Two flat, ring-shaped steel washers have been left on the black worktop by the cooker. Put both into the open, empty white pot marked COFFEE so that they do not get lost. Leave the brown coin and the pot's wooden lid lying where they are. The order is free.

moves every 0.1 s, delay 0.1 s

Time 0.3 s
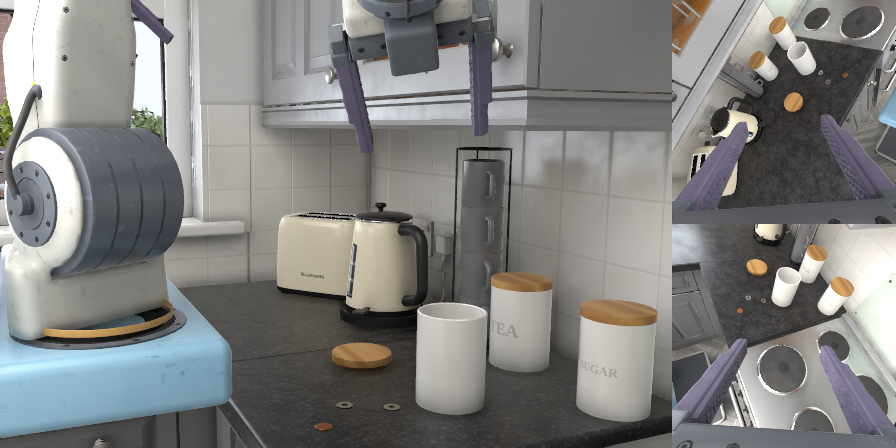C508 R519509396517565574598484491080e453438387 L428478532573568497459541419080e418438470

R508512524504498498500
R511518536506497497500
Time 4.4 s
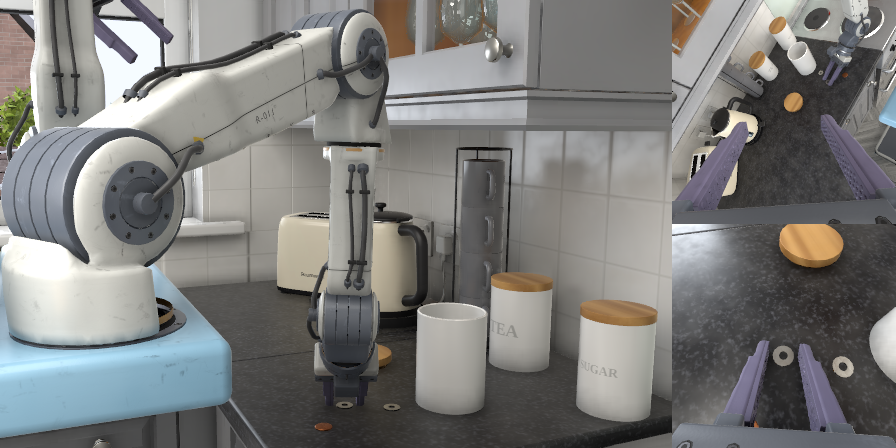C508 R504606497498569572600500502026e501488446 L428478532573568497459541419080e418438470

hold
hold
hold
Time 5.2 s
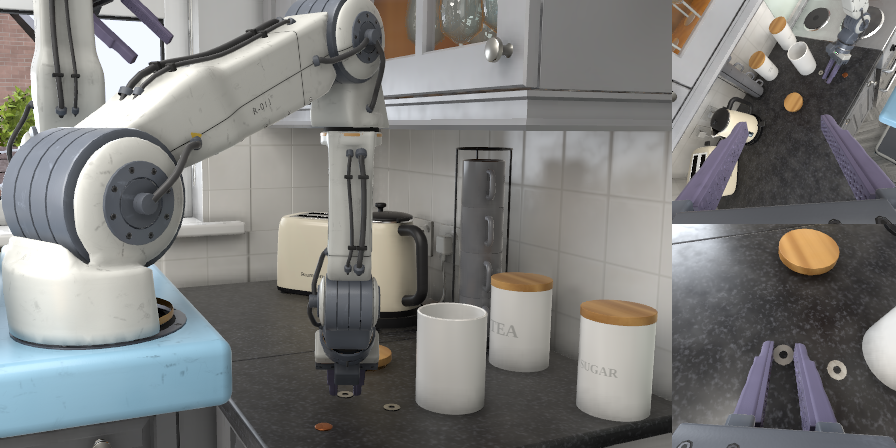C508 R504600497499570572600500502022e500483444 L428478532573568497459541419080e418438470

R518440502498505500500
R527442502497507500500
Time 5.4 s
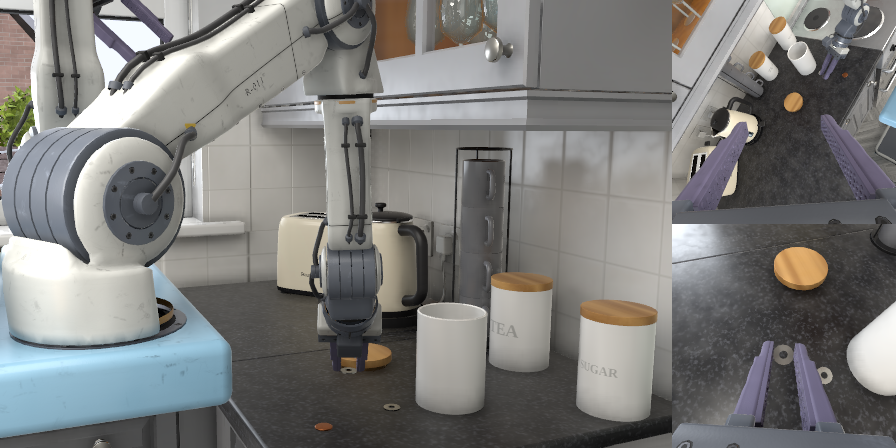C508 R506590497500570571600500500022e496474440 L428478532573568497459541419080e418438470

R537447504497508500500
R548456505497508500500
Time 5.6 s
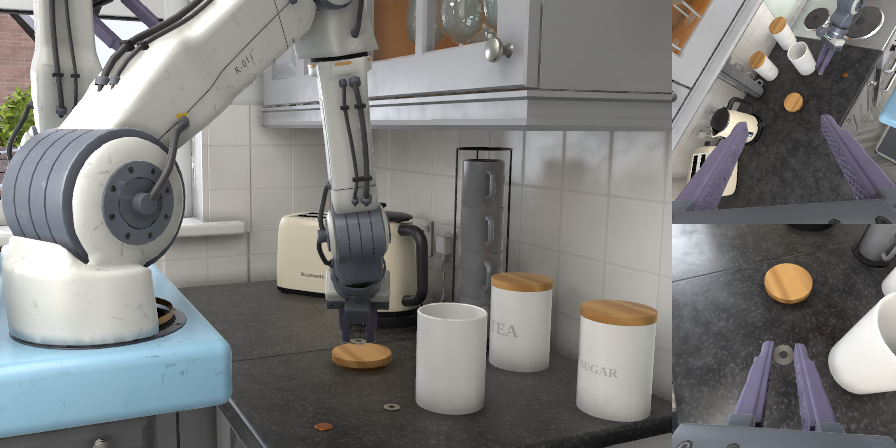C508 R510580498503571570600500496022e493465434 L428478532573568497459541419080e418438470

R556467506497507500500
R560480506497506500500
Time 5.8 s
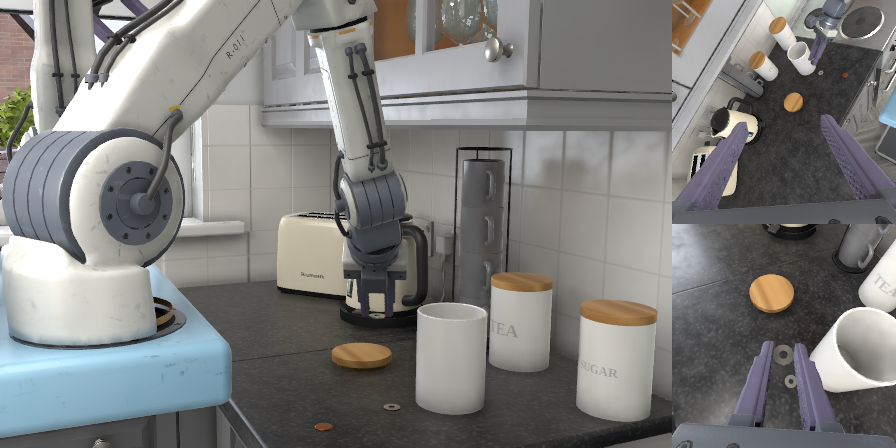C508 R517571499506572569600500491022e491460429 L428478532573568497459541419080e418438470

R558491506498505500500
R548499504
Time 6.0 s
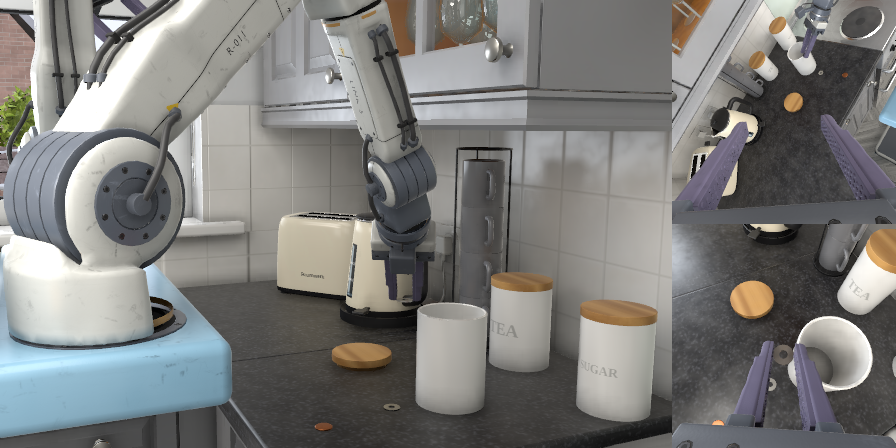C508 R528567500509574567599500487022e493460426 L428478532573568497459541419080e418438470

R535503503
R520503502
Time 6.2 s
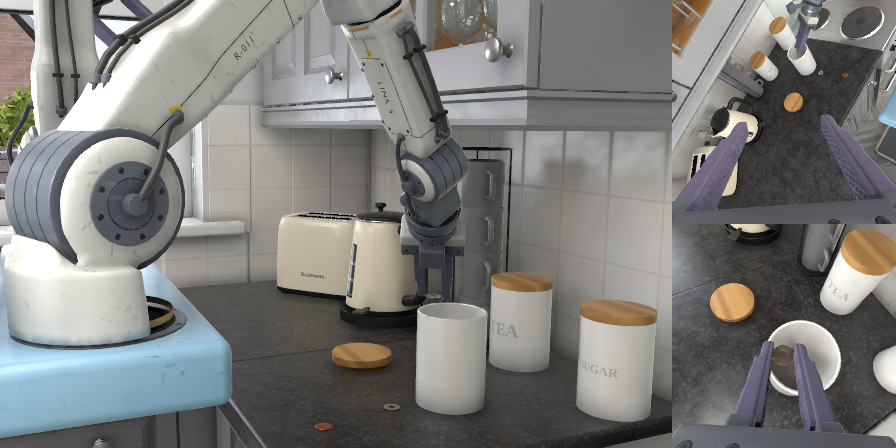C508 R537566502510574566599500485022e497462426 L428478532573568497459541419080e418438470

hold
hold
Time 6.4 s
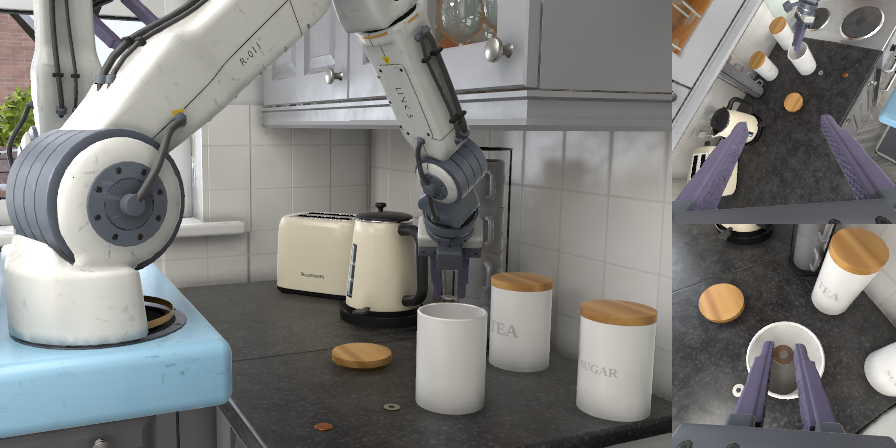C508 R542567502510574566599500485022e500465427 L428478532573568498459541419080e418438470

hold
R500506500497500501500
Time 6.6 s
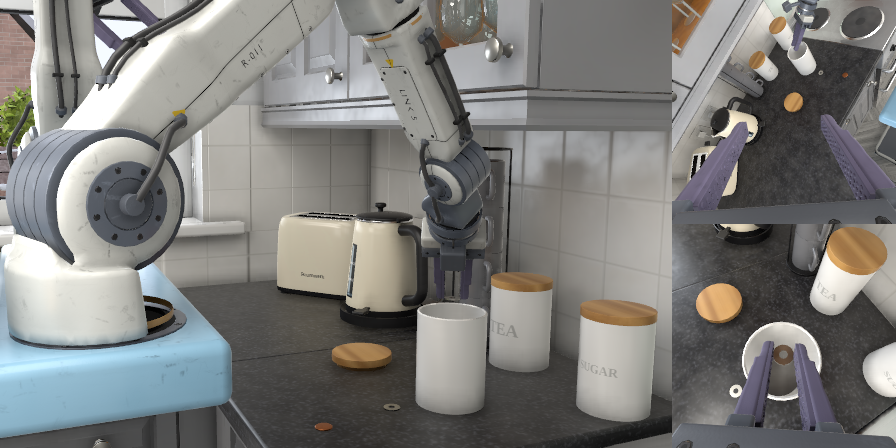C508 R542567502510574566599500485022e500465427 L428478532573568497459541419080e418438470

R500513501493500502500
R501523503488500503500
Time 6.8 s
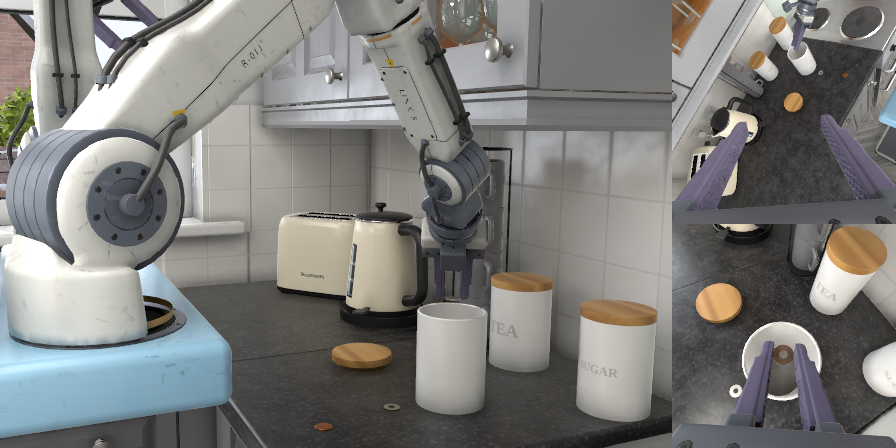C508 R542568502510575566599500485022e500465427 L428478532573568497459541419080e418438470

R501531504484500503500
R501537504482500503500
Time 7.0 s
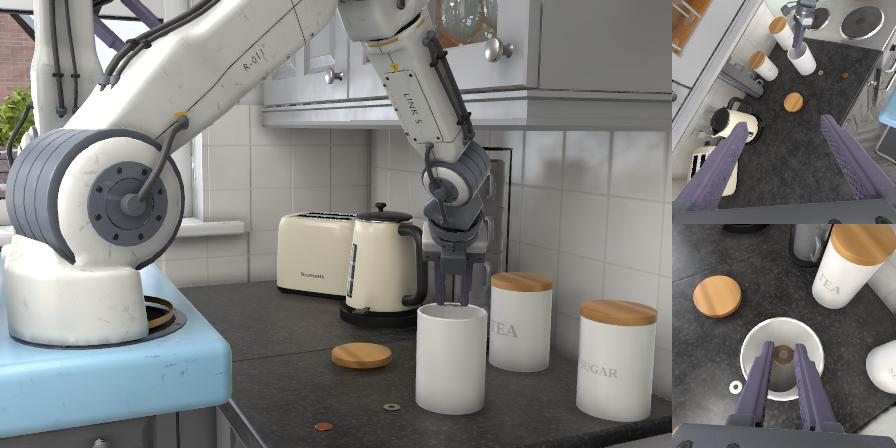C508 R542571502509579561599500485022e501467429 L428478532573568498459541419080e418438470

R502540504481500503500
R502540504480500503500
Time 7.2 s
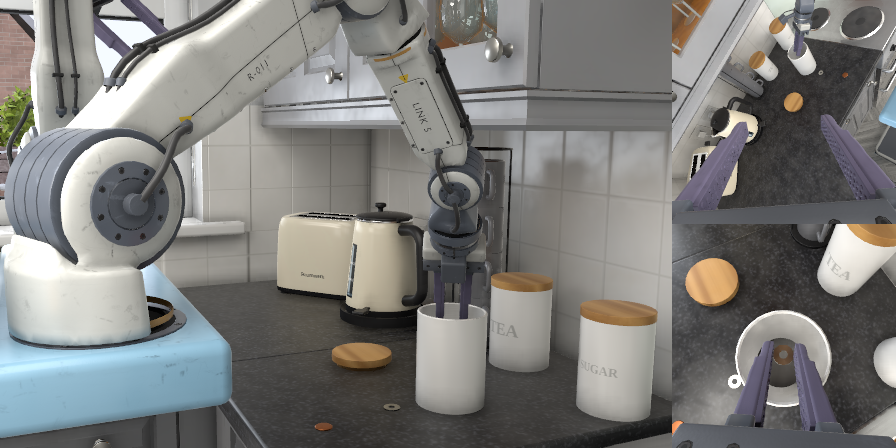C508 R542577503507585552599501485022e502471433 L428478532573568498459541419080e418438470

R502540504480501503500
R502534502483501502500
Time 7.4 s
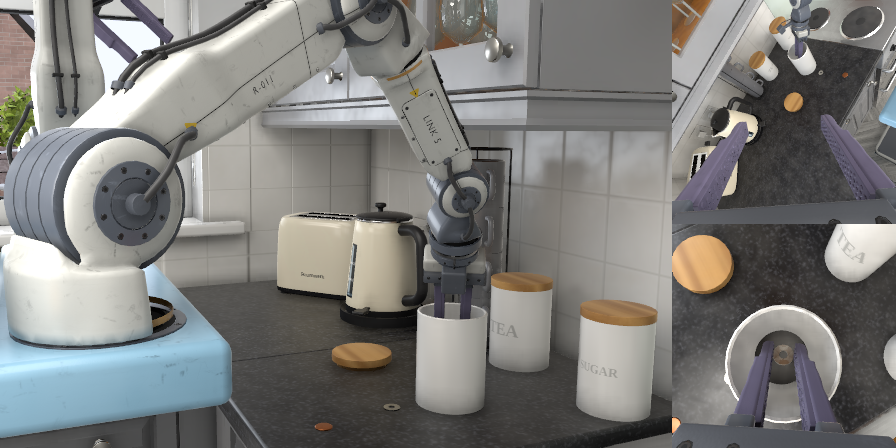C508 R543585504505591542599501486022e503477438 L428478532573568498459541419080e418438470

R502526501487501502507
R501515500492500501500
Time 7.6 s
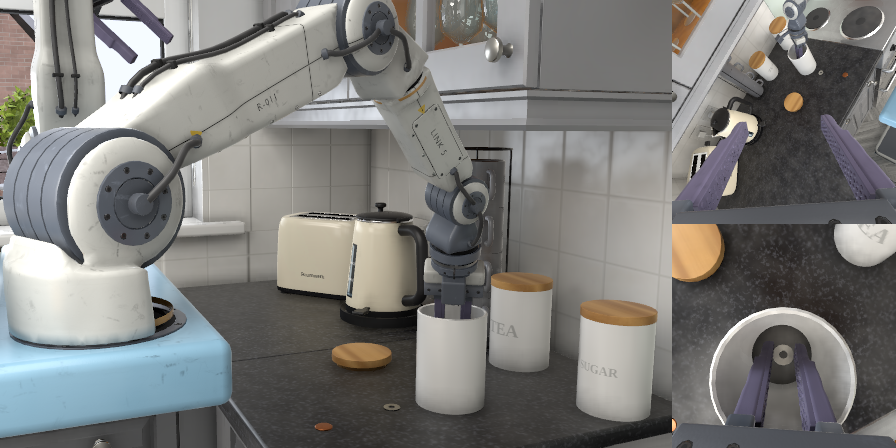C508 R543591505504595531599501485022e504484442 L428478532573568498459541419080e418438470

hold
hold
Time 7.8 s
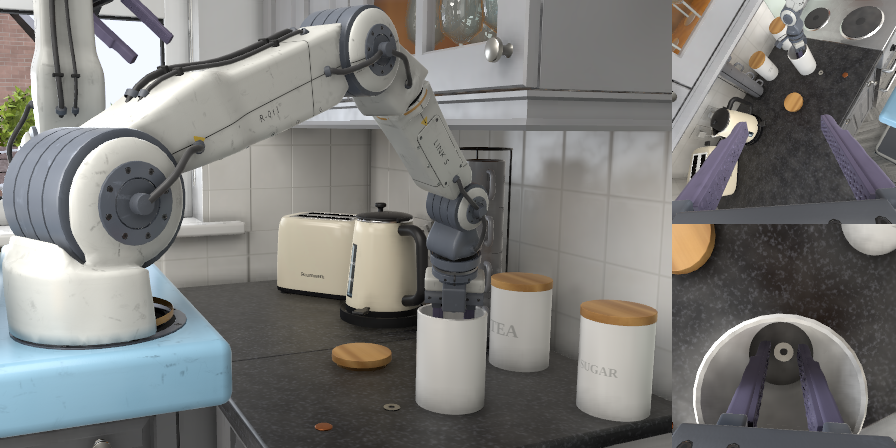C508 R543595505503597525599500485029e504488444 L428478532573568498459541419080e418438470

hold
hold
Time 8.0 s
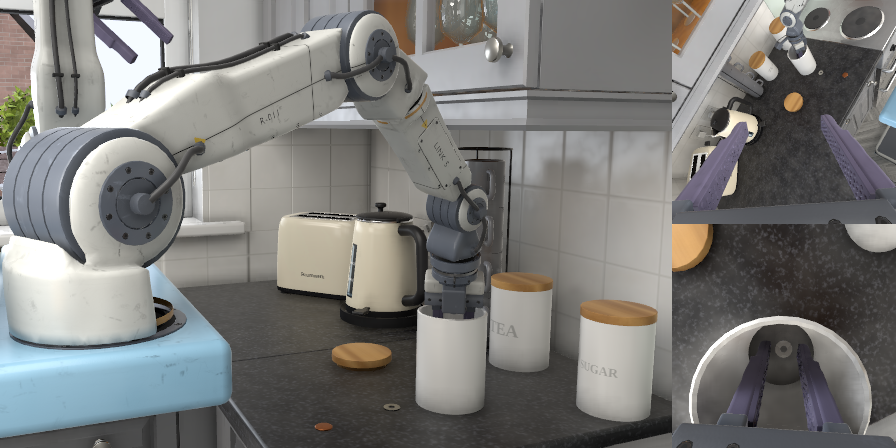C508 R543595505503597524599500485029e504489445 L428478532573568497459541419080e418438470

hold
R500494500503501499500
R500486499507501498500
R499475497512500498500
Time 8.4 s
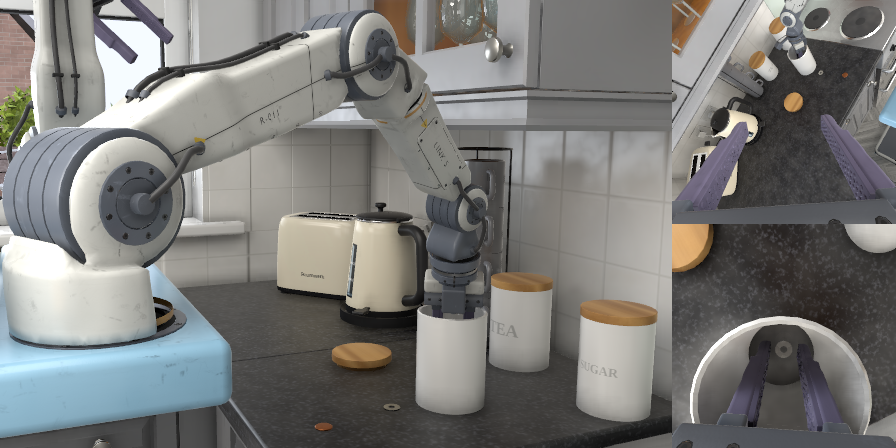C508 R543595505504597525599500485029e504488444 L428478532573568497459541419080e418438470

R499466496516500497500
R499462495518500497500
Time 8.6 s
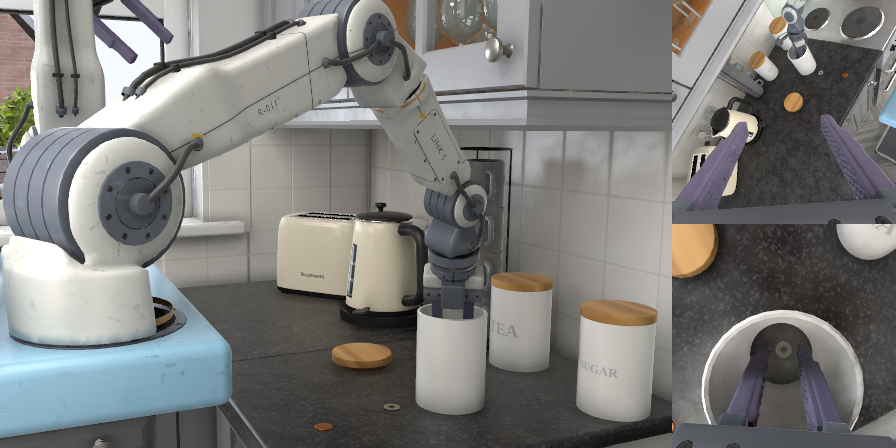C508 R543591505505595531599500485029e503484442 L428478532573568497459541419080e418438470

R499460495519500496500
R500460494519500496500
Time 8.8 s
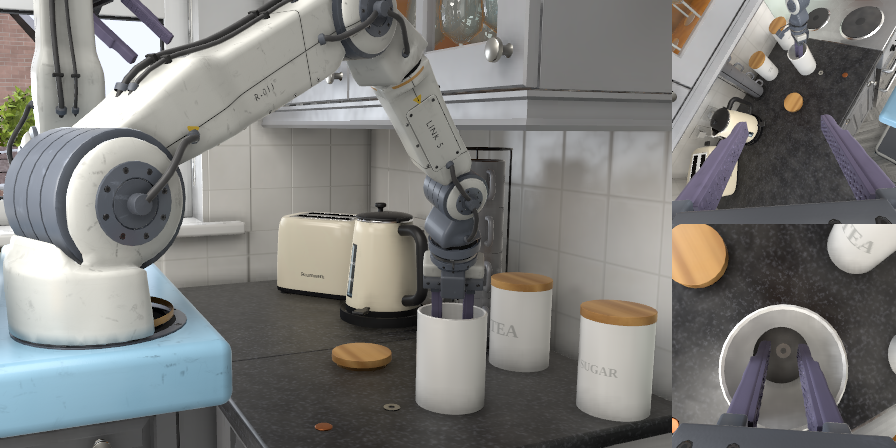C508 R543584504506591541599500485029e502477438 L428478532573568497459541419080e418438470

R500460495520500496500
R493463494518500497500
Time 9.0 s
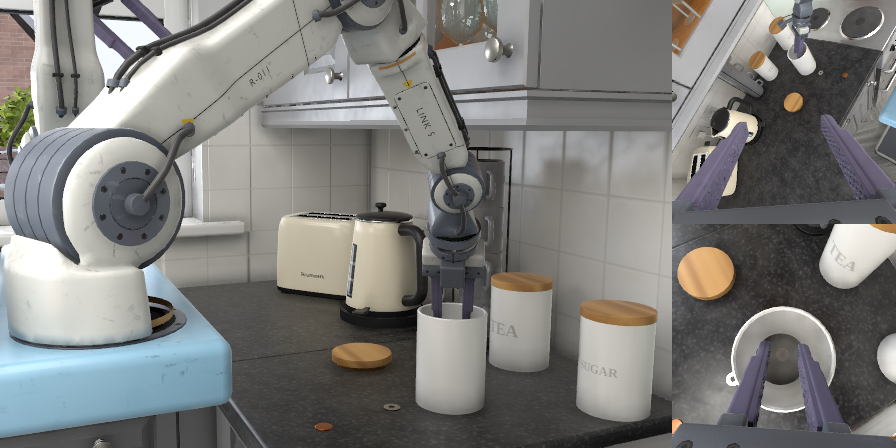C508 R542576503509584554599500484029e501468431 L428478532573568497459541419080e418438470

R476471492513500497500
R458482489508499498500
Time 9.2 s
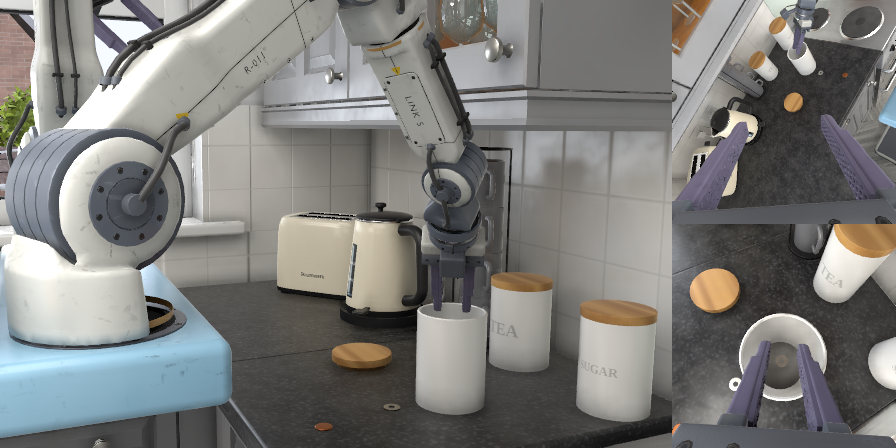C508 R542571502510579561599500484029e500466429 L428478532573568497459541419080e418438470

R444493487505498499500
R444507487504498500503
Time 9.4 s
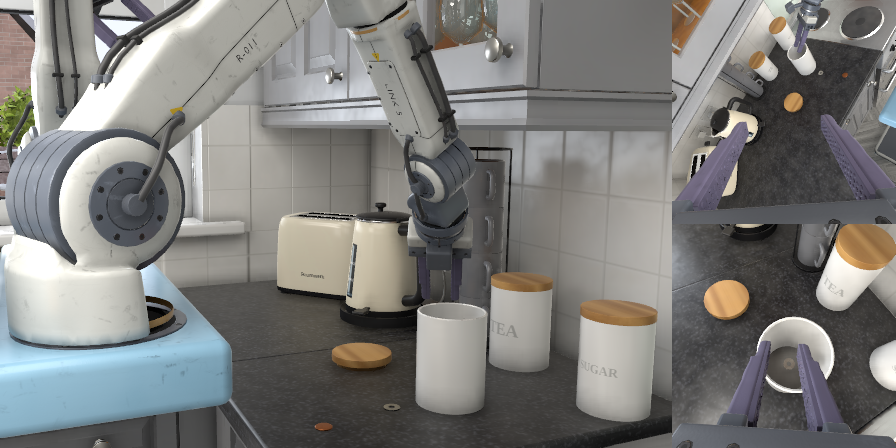C508 R535567500511575566599500484029e496461426 L428478532573568497459541419080e418438470

R452526489504498500500
R467543492504498499506
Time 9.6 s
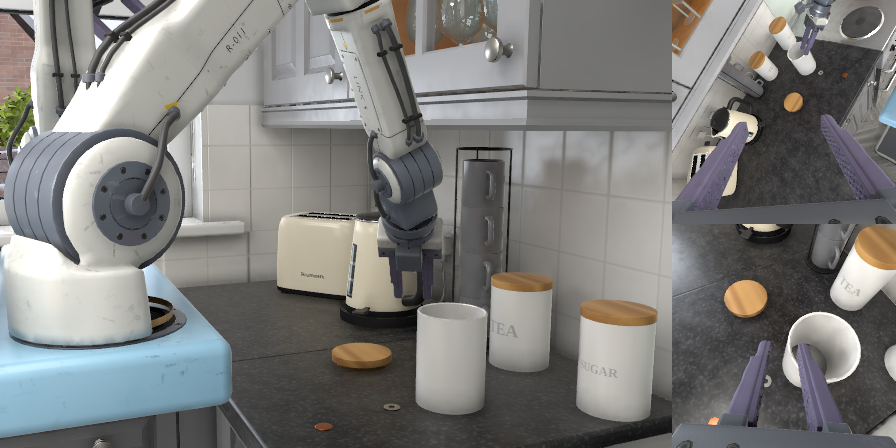C508 R525567497510573568599500486032e492458425 L428478532573568497459541419080e418438470

R486557496504498499500
R501561499504498499500
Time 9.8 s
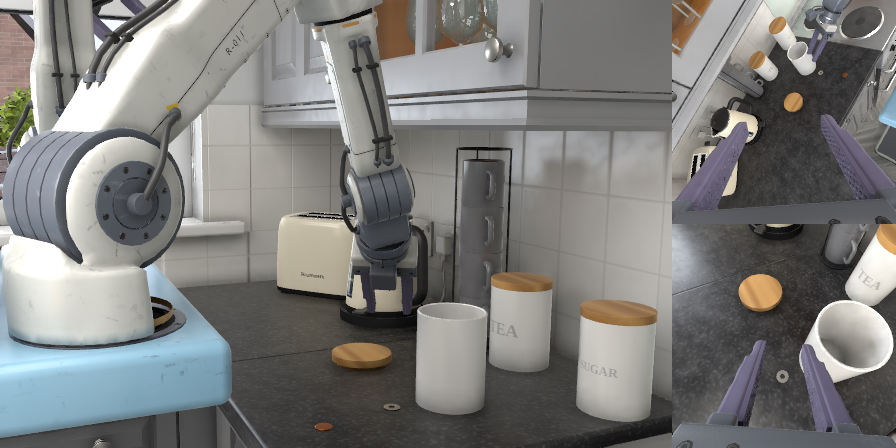C508 R518573496509571569599500487038e493461429 L428478532573568497459541419080e418438470

R509561501503498499500
R511553502
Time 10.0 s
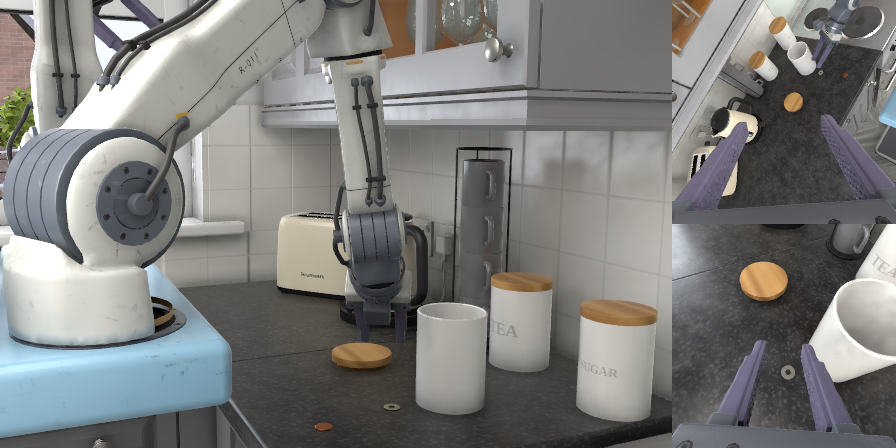C508 R517584495508570571599500488038e498469434 L428478532573568498459541419080e418438470

R510541502
R507527501501500500503
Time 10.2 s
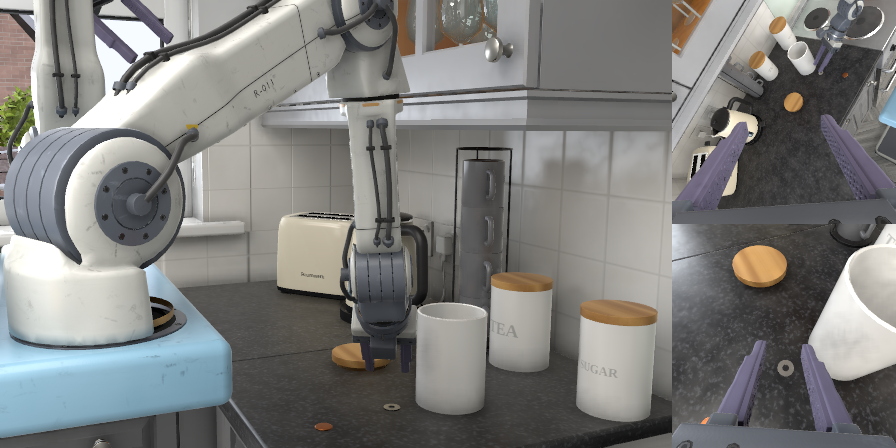C508 R519595496508569572599500489038e504479438 L428478532573568498459541419080e418438470

R504514500
hold
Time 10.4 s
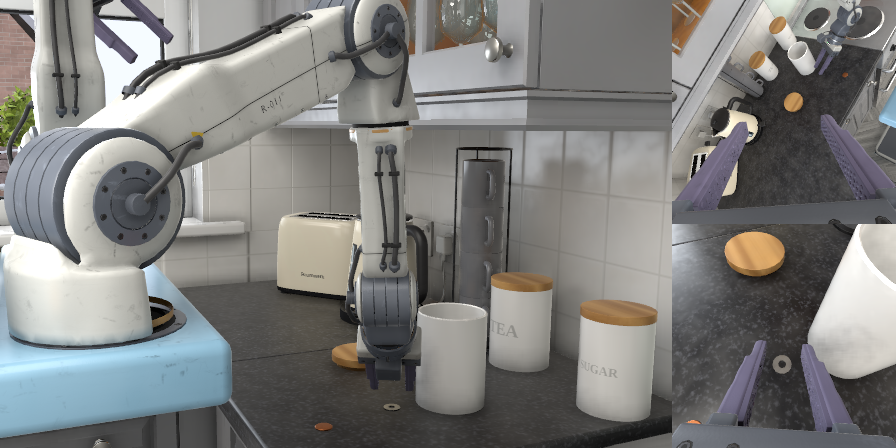C508 R521600496508568573599500489041e506484440 L428478532573568498459541419080e418438470

hold
hold
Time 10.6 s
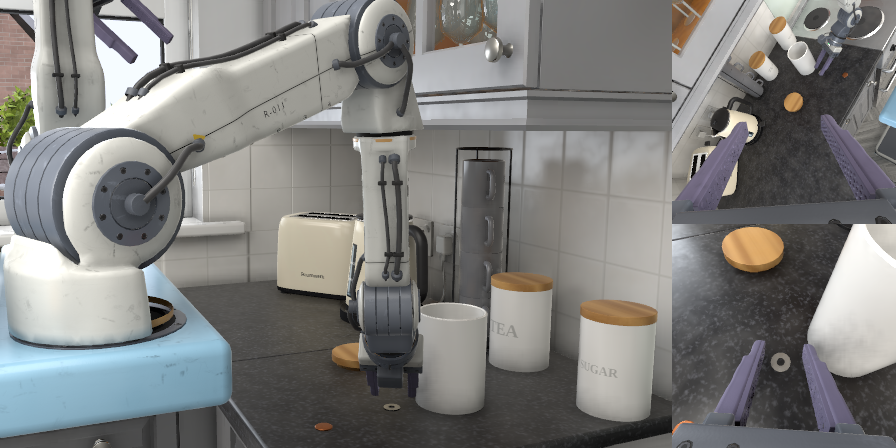C508 R521602496508568573599500489041e507486440 L428478532573568498459541419080e418438470

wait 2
R499505499499500500491
R498510499
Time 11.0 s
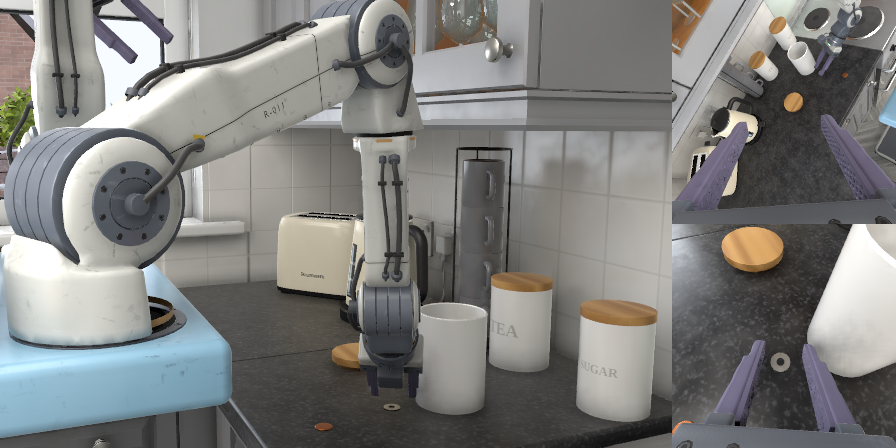C508 R521602496508568573599500489041e507486440 L428478532573568497459541419080e418438470

R498513499
R499510499
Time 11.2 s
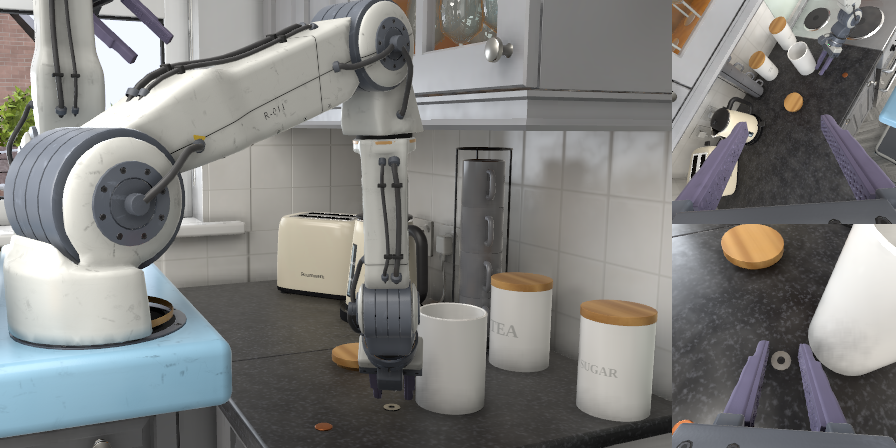C508 R521603496508569572599500489032e507487440 L428478532573568497459541419080e418438470

hold
R500502500
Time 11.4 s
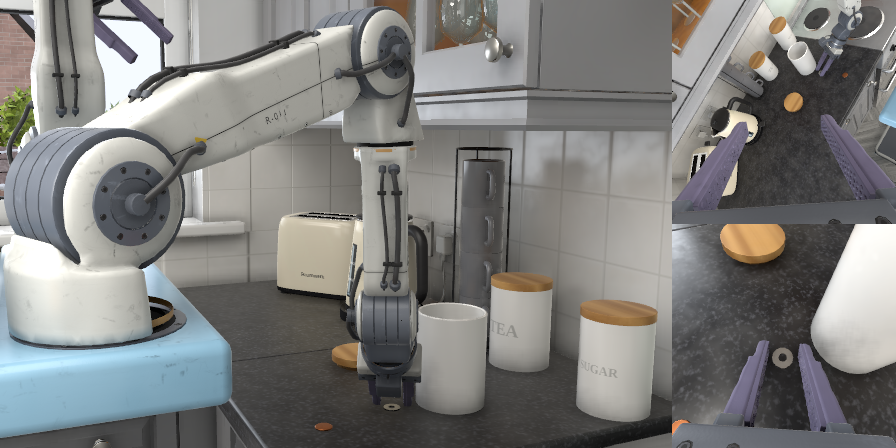C508 R521606496508569572599500489032e508489441 L428478532573568497459541419080e418438470

R500501500
R500501500500500500487
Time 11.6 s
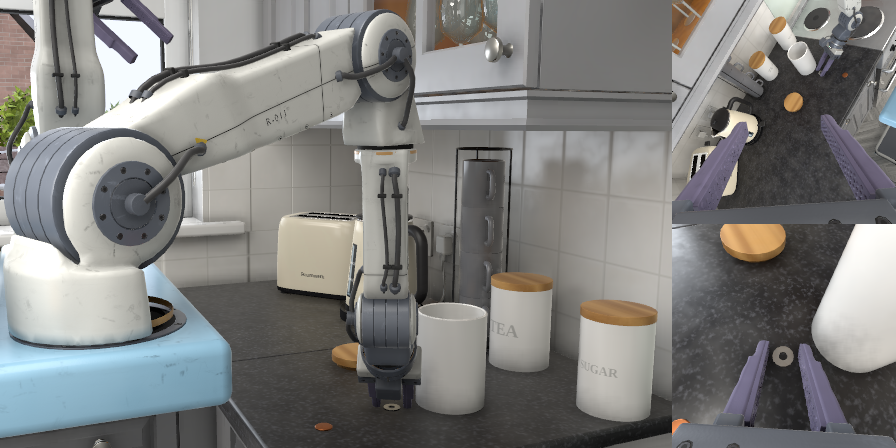C508 R521606496508569572599500489033e508489441 L428478532573568497459541419080e418438470

hold
hold
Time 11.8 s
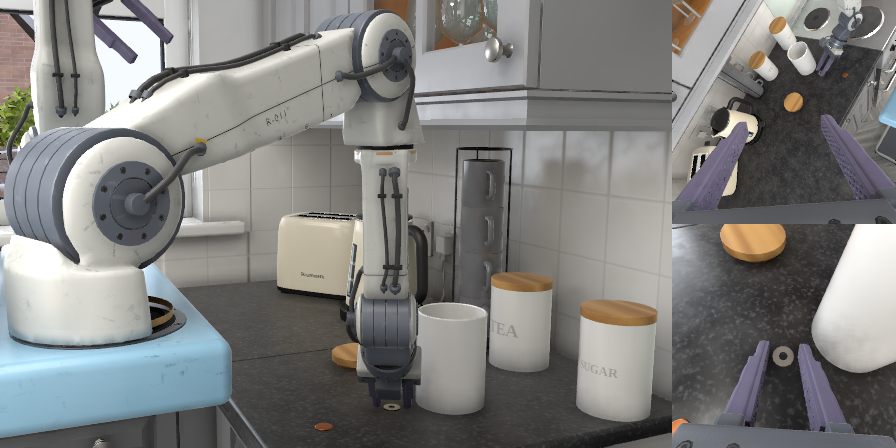C508 R520606496507568573599500490022e508489441 L428478532573568497459541419080e418438470

hold
hold
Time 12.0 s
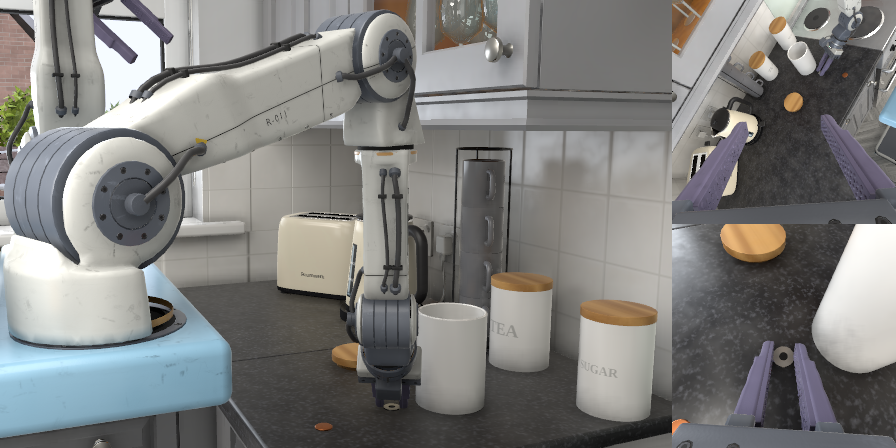C508 R521606496508568573599500490022e508489441 L428478532573568497459541419080e418438470

hold
R500493497
R499483495
R499468492
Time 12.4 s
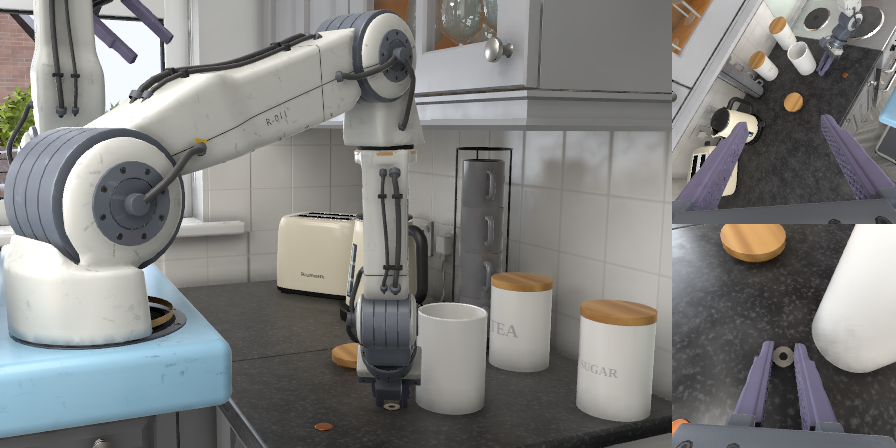C508 R521605495508568572599500490022e508489441 L428478532573568497459541419080e418438470

R498457490499501500500
R498447491498501500500
